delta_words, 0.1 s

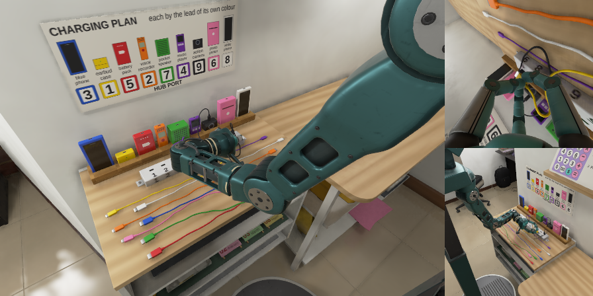R 40 521 625, 32 50 81, -91 41 10, 6, tips 0 4 145, 13 7 152, -13 8 152. Base. Camera 592, 1 67 74, 100 -1 0

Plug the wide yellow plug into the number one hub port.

R left 19 up 24 near 20 tipleft 11 open 3t500506496i474485481m526485481 B500500500
